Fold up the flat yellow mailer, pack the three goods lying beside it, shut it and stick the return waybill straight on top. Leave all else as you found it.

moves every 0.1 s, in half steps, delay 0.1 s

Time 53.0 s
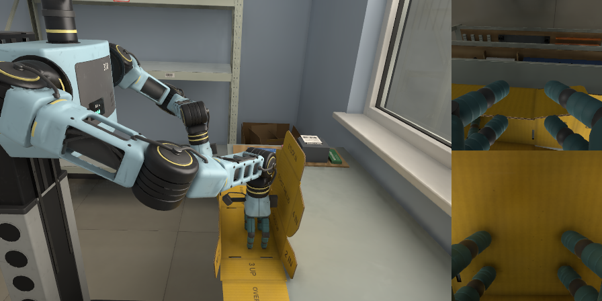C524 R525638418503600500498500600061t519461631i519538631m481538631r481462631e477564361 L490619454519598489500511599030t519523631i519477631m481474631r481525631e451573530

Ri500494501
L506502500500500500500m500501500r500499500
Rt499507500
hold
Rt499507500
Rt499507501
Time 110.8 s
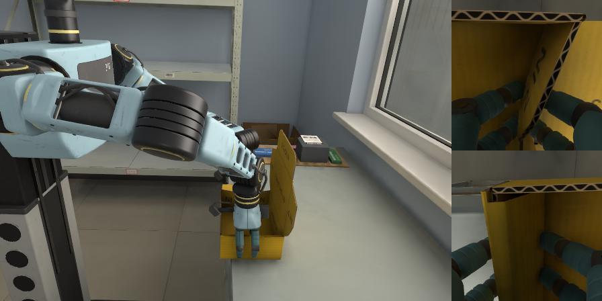C524 R518636402505600499502501600023t519478630i519518629m481519629r481479630e481538349 L519638453505600501498499600000t517506630i519492630m481491631r481505631e466575509

Rt500499500i500503501m500504501r500501500 L490526495
Ri500504501r500501500
R498502504i500504501r500501500
Rt500501500m500502500r500501500
Rt500503500i500498500m500499500r500505499
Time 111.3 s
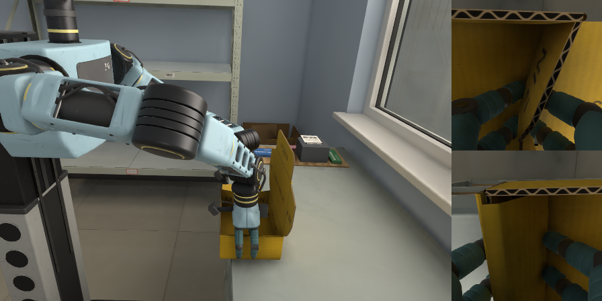C524 R517636402505600498501502600031t518475630i519522631m481523631r481475631e481538350 L519638453504600500498500600000t517506630i519493630m481491631r481505630e466575509

Rt500506499i500493498m500494498r500510497
Rt500508498i500489497m500491497r500513496
R499500498507500502500t500514496i500482493m500483494r500521493
R498498494514500501500t500518493i500477490m500479491r500528488
R498496494521500500500m500482493
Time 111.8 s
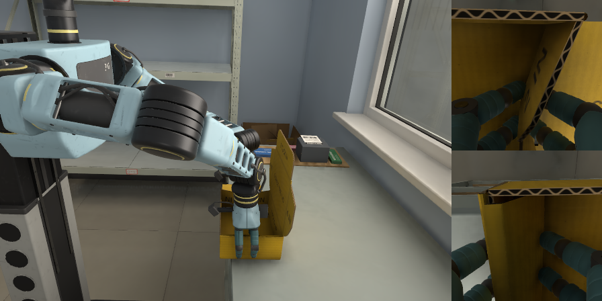C524 R517636402505600499501501600023t518478630i519517629m481517629r481478630e481538349 L519638453504600500498500600000t517506630i519493630m481491631r481505630e466575509

R498494494521498500500i500482492m500484493r500525489
R499494496520498499500t500513496
R499496498520498499500i500487494m500488495r500520491
R499496498521498500500t500508497i500490495m500491496r500518492
R499496498520498501500t500512496i500487495m500488495r500521491
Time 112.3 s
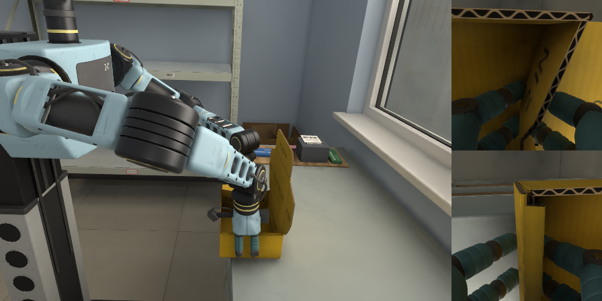C524 R517635400506599512500488599005t518487627i519508626m481508626r481487627e478539341 L519638452504600500498500600000t517506630i519493630m481491631r481505631e466575509

R499496498520498501500
R499496498518498500500i500486493m500487494
R499496498516498500500i500484492m500485493
hold
Ri500483491
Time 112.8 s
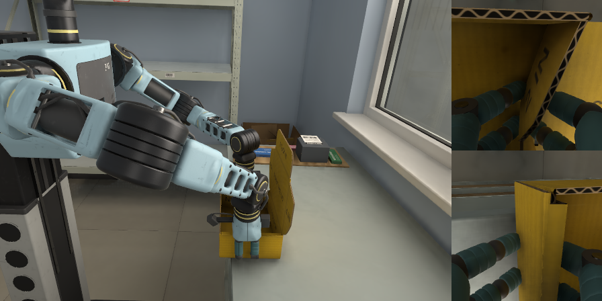C524 R517635399505597523500477597004t518489627i519509628m481510628r481489628e475541335 L519638453504600500498500600000t517506630i519493630m481491631r481505630e466575509

hold
hold
R500500506489500499500
R500504506476502500500
R501506507466502501500e530480559
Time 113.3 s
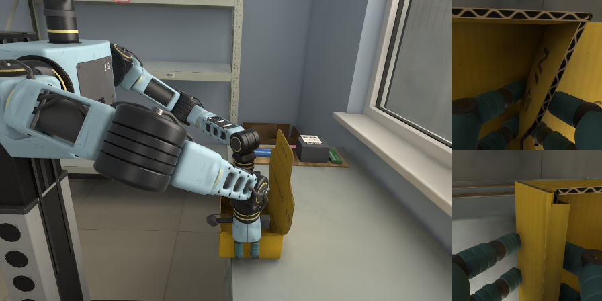C524 R517635399505597523500477597004t518489627i519509628m481510628r481489628e475541334 L519638452504600500498500600000t517506630i519493630m481491631r481505630e466575509

R501508507463502500500
R501508507469500501500
R501510507479500500500
R501512504484500500500
R501516504487500501500
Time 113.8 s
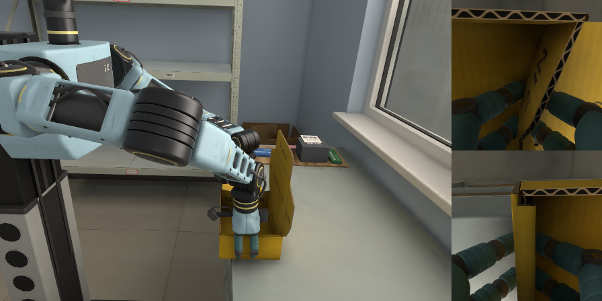C524 R517636399505600502501498600003t518488628i519508627m481508627r481489628e480538345 L519638453504600500498500600000t517506630i519493630m481491631r481505630e466576509

R501518504487500501500
R501522504489500502500i500486493m500487494
R500520503493500501500i500484492m500486493
R500520503
hold
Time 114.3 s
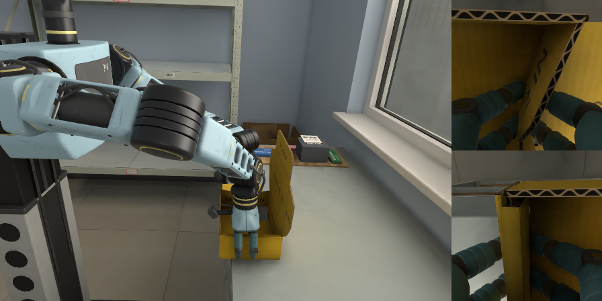C524 R517637400505600494502506600003t518487628i519507627m481508626r481488628e481538350 L519638453504600500498500600000t517506630i519493630m481491631r481505630e466576509

hold
R500510500506498500500t500509497i500489494m500490495r500516493
R500502500511498501500t500503499i500496498m500496498r500505498
R502492499517498501500t500499500i500501500m500501500r500499500
R502480499518498500500t500497500i500503500m500503500r500497500
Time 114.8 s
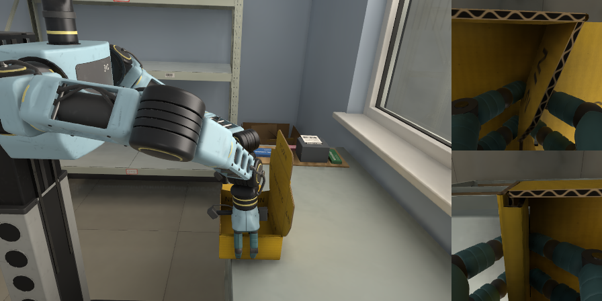C524 R517637400506600497501503600005t518486628i519508627m481508626r481487629e481538349 L519638453504600500498500600000t517506630i519493630m481491631r481505630e466576509

R502458499516500500500
R499434498513500497500
R497420497510500496500
R499416493512498495500
R506418476529498496500
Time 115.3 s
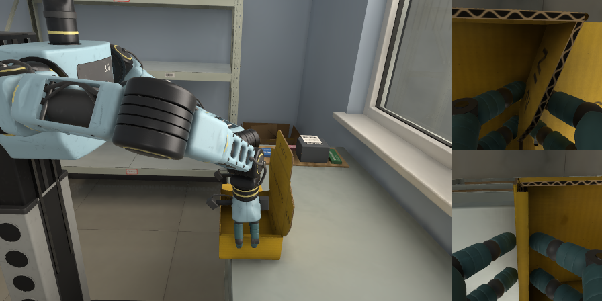C524 R517625400507599507500493600010t518484628i519510627m481511626r481484629e478534341 L519638453504600500498500600000t517506630i519493630m481491631r481505630e466576509

R510424457548496498500t500499501i500505502m500504502r500499501
R517434440567494497500t500497502i500508503m500507503r500496502
R519444433571494496500t500496502i500509503m500509503r500495502
R516464449554496495500t500496502i500507503m500507503
R511482470i500505502m500505502r500497501
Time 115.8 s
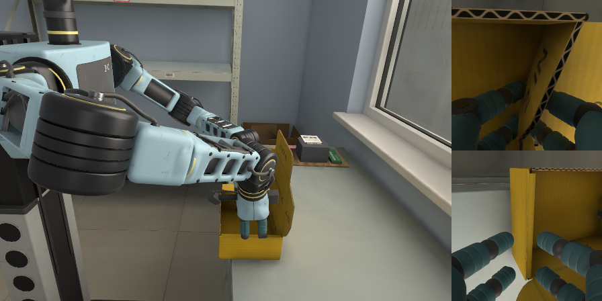C524 R519611391509590543497457590021t518481630i519518630m481518629r481481630e464534320 L519638452504600500498500600000t517506630i519493630m481491631r481505630e466576509

Rm500503501
Rt500499500
Rr500499500
Ri500501500m500501500
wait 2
R503502500
hold
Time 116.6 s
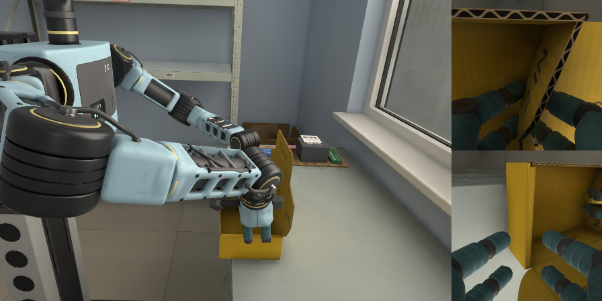C524 R520609389510586550496450586027t518478631i519522631m481522631r481478631e459537315 L519638452504600500498500600000t517506630i519493630m481491631r481505630e466576509

hold
hold
hold
R529506475507520502500t500505500i500495500m500496500r500504500e499498498
R559510449515540505500
R582514426521556506500i500495500m500496500r500504500
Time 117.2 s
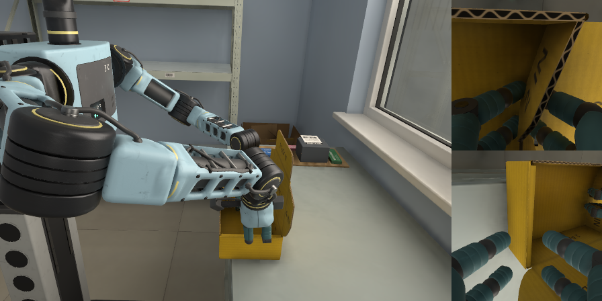C524 R521609388510586551497449586026t518479631i519521631m481521631r481479631e459537315 L519638452504600500498500600000t517506630i519493630m481491631r481505630e466576509

R587516424524562506500t500504500i500496500m500496500r500504500
R588516431522562504500t500503499i500495498m500496499r500504499
R587516448521558506500t500512495i500481492m500482493r500518493
R576512490514542504500t500504499i500493498m500494498r500506498
R557506532t500510497i500485494m500485494r500515494
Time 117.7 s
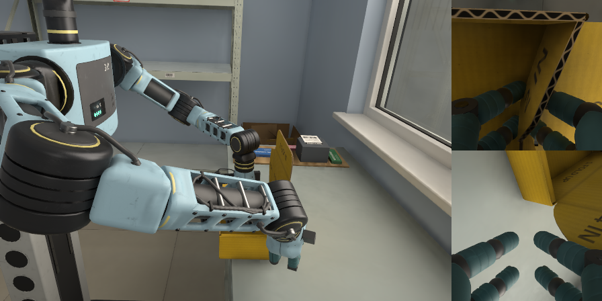C524 R538612375527579556530438573012t518486630i519514630m481515630r481485630e459541315 L519638452504600500498500600000t517506630i519493630m481491631r481505630e466576509

R531502563t500494503i500509504m500507504r500493504e541496538
R508500570
R478498554
R452500534r500496501
R438498523
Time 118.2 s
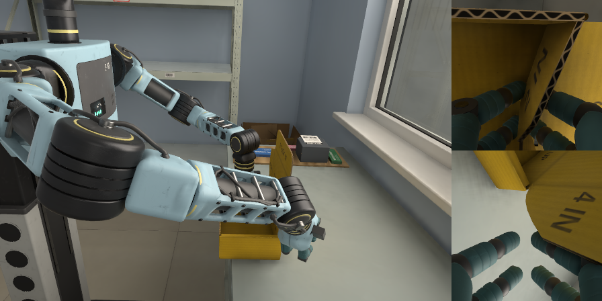C524 R546613382533577555541436565009t518487631i519512630m481512630r481488631e465541321 L519638452504600500498500600000t517506630i519493630m481491631r481505630e466576509

R436500527i500502500m500501500
R442500540
R451500551e504474502
R460498561498500501500e517470517
R468498570495500504500t501502500i500503502e531468529
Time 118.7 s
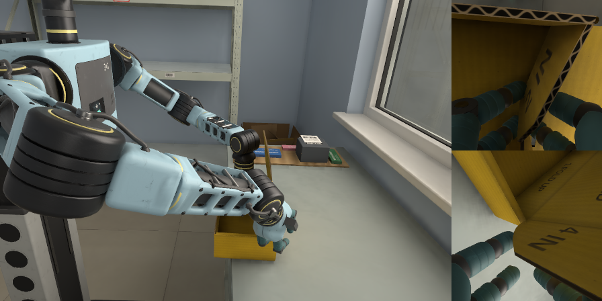C524 R534613389534576555541435564013t518484631i519513630m481514631r481486631e461537317 L519638452503600500499500600000t516506630i519493630m481491631r481505630e466576509

R475496578492500507500i500507503e537474539 Le493508498
R485494577488498508500i500509504e540484542
R503498567488492508500i500509503e542496548 Le494514500
R520502562487484509500i500507502m500507503e543510553
R537506555487480509500m500511505e543520558
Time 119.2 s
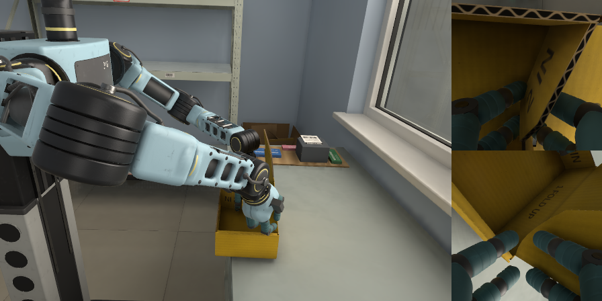C524 R529611401532580551543440567013t519485631i519515632m481506627r481486631e467532323 L519638452503600501498499600000t517507630i519494629m481492630r481505631e466575509

R544504547487478506500m500510504e541520560
R533502529491484505500i500498499m500510503
Ri500497499m500510503
Ri500496499m500509503
Rm500509503
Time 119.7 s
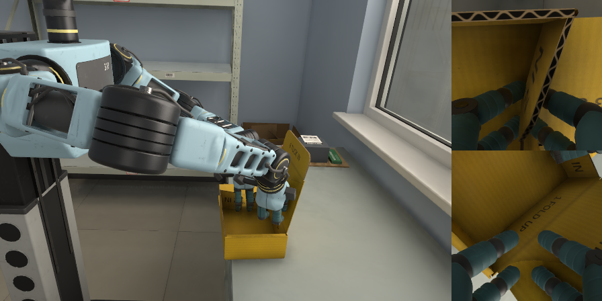C524 R535612409522585549537447576015t519486631i519517632m481512630r481486631e474535333 L519638452504600500498500600000t517506630i519493630m481493631r481506631e466576509

Rm500510503
hold
R489500502m500510502
R462500499
R435500498499498498500
R418500494496494498500
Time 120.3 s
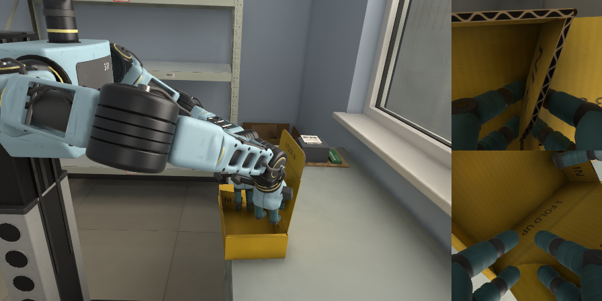C524 R532612409522585548536447577013t519486631i519515631m481519632r481486631e474534332 L519638452504600500497500600000t517506630i519493630m481493631r481506631e466576509

R416500491486482496500m500502501e482466476
R420500487469464492500m500500501e492458494
R430500484455448488500m500497499e503454513
R440502480447438485500m500494498e508458522
R457502482454446487500m500494498e511474525
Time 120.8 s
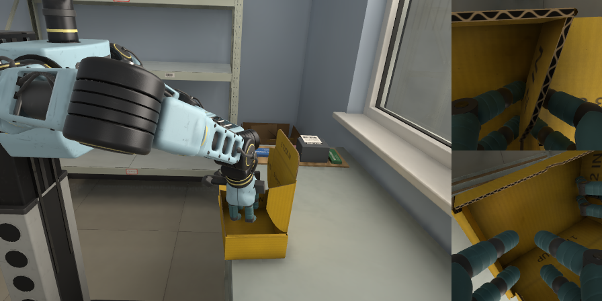C524 R517612407519590540521456588013t519486631i519515631m481521633r481486631e471527328 L519638452504600500497500600000t517506630i519493630m481493631r481506631e466575509

R477500488469466492500e508488515
hold
R499500498494496500500
hold
hold
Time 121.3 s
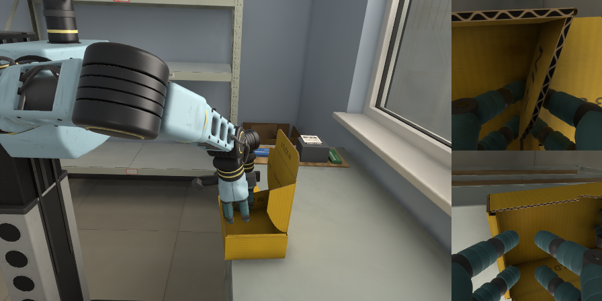C524 R511612404517595525496476597013t519486631i519515631m481515631r481486631e472524331 L519638452504600500498500600000t517506630i519493630m481493631r481506631e466576509

R505506509496498501500t499494500i500505500m500505500r500494500 L495518507499498498500t501486494i500520490m500520489r500478488
R509510519491498505500t499483500i500517500m500517500r500483500 L496510514500496497500t500495498i500507497m500507497r500492497
R512514526487496506500t500478500i500523500m500522500r500477500 L498500523500492497500t500501500i500499500m500499500r500501500
R514512531487496506500r500482500 L500490527500492497500t500504500i500497500m500497500r500503500
R512512532487496506500 L500474527t500506500i500496500m500496500r500505500
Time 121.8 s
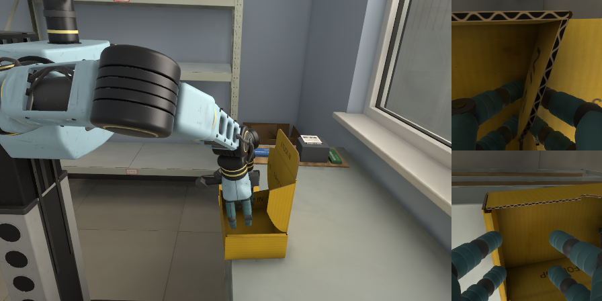C524 R513614407514597520495480598048t519467632i519531632m481531631r481469631e474524335 L519638454504600500495500600000t517507630i519491630m481490631r481507631e465576510

R511510530487496506500 L499456520t501519500i500483500m500484499r500520499
R509512529487496506500 L496434514499500498500t501529501i500472501m500473500r500529500
R511514528487496506500 L497420508497500500500t501523501i500476501
R512514526487498506500 L498410507494500500500
R515518527488498505500 L497410508494500500500
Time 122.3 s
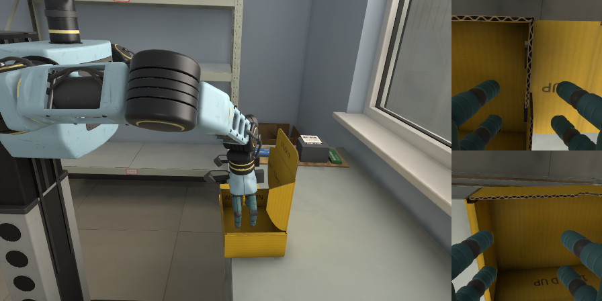C524 R515616413509599512493489599059t519462631i519538631m481538631r481462631e479526346 L519628458506600499493501600049t518534631i519468631m481468631r481532632e465573515

R524536527488498505500 L487434527489502494500
R535556525489498502500e518544572 L475464548485502486500t500501500
R540570521489500502500e515554572 L464490566483502480500
R537570515 L458502571483502478500
R533566508496500501500 L445514564491500471500
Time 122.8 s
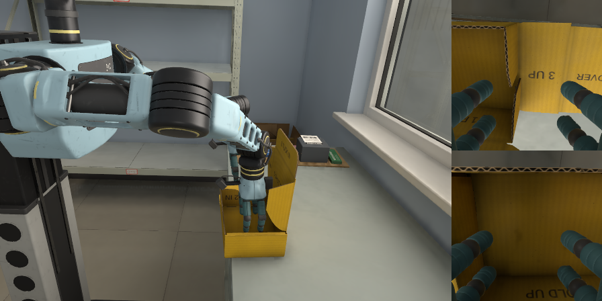C524 R522626418504600502492498600059t519462631i519538631m481538631r481462631e483533359 L515616466514598490494511599059t518538631i519462631m481462631r481538631e459569526

R528562499 L433522554499500466500
R520554496 L421530540508498461500
R513546494 L415534534513498460500
R507538496 L414536530514496458500
R503532497 L419534529513496460500
